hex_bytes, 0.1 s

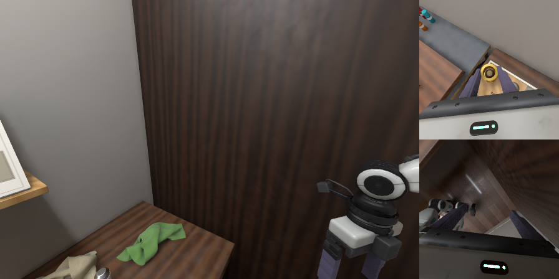R 313 398 252, 0 100 0, 97 0 25, 128. L -843 415 -365, -56 82 -12, -21 0 98, 48. Base. Head -14 14. Camera 1356, 0 25 97, 100 0 0

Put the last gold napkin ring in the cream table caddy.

8008008008008008000007F0800818800800800C44800800800800800
